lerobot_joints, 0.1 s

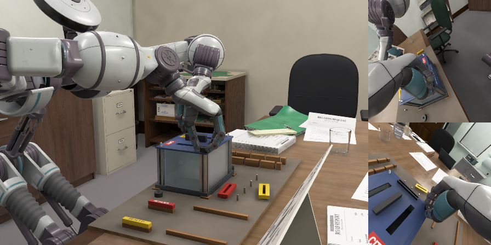R joints 145 50 -105 120 68 -63 62, 724 -115 914, -1 1 -100, 97 25 -1, 15, tips 20 40 153, 34 76 155, 8 75 154. L joints 141 55 -100 123 113 -53 -26, 587 79 914, 1 0 -100, -4 100 0, 14, tips 22 -40 153, 34 -75 154, 8 -74 155. Torso joints 275. Base. Camera 1177 -1154 1223, -43 88 -21, 90 44 -1
{"right_j1.pos": 145.2, "right_j2.pos": 50.2, "right_j3.pos": -105.4, "right_j4.pos": 119.6, "right_j5.pos": 68.4, "right_j6.pos": -63.0, "right_j7.pos": 62.4, "right_grip.pos": 13, "right_thumb_x.pos": 20.0, "right_thumb_y.pos": 40.0, "right_thumb_z.pos": 153.0, "right_index_x.pos": 33.7, "right_index_y.pos": 76.0, "right_index_z.pos": 154.8, "right_middle_x.pos": 8.5, "right_middle_y.pos": 74.8, "right_middle_z.pos": 154.3, "left_j1.pos": 140.7, "left_j2.pos": 55.4, "left_j3.pos": -99.6, "left_j4.pos": 122.8, "left_j5.pos": 112.8, "left_j6.pos": -53.4, "left_j7.pos": -26.4, "left_grip.pos": 12, "left_thumb_x.pos": 22.4, "left_thumb_y.pos": -40.0, "left_thumb_z.pos": 153.1, "left_index_x.pos": 33.9, "left_index_y.pos": -75.2, "left_index_z.pos": 154.1, "left_middle_x.pos": 8.2, "left_middle_y.pos": -74.4, "left_middle_z.pos": 154.5, "t1.pos": 275.2, "forward.pos": 0.0, "left.pos": 0.0, "turn_left.pos": 0.0}

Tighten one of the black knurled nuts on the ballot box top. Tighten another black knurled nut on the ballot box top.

{"right_j1.pos": 145.7, "right_j2.pos": 45.0, "right_j3.pos": -105.9, "right_j4.pos": 120.3, "right_j5.pos": 64.0, "right_j6.pos": -77.6, "right_j7.pos": 87.6, "right_grip.pos": 0, "right_thumb_x.pos": 23.1, "right_thumb_y.pos": 50.0, "right_thumb_z.pos": 151.1, "right_index_x.pos": 32.7, "right_index_y.pos": 71.0, "right_index_z.pos": 152.8, "right_middle_x.pos": 8.3, "right_middle_y.pos": 71.0, "right_middle_z.pos": 152.9, "left_j1.pos": 136.5, "left_j2.pos": 51.2, "left_j3.pos": -95.7, "left_j4.pos": 115.9, "left_j5.pos": 124.8, "left_j6.pos": -64.2, "left_j7.pos": -51.9, "left_grip.pos": 0, "left_thumb_x.pos": 19.4, "left_thumb_y.pos": -49.9, "left_thumb_z.pos": 150.2, "left_index_x.pos": 33.2, "left_index_y.pos": -71.8, "left_index_z.pos": 153.1, "left_middle_x.pos": 9.2, "left_middle_y.pos": -70.3, "left_middle_z.pos": 152.5, "t1.pos": 277.3, "forward.pos": -0.2, "left.pos": 0.0, "turn_left.pos": 0.0}
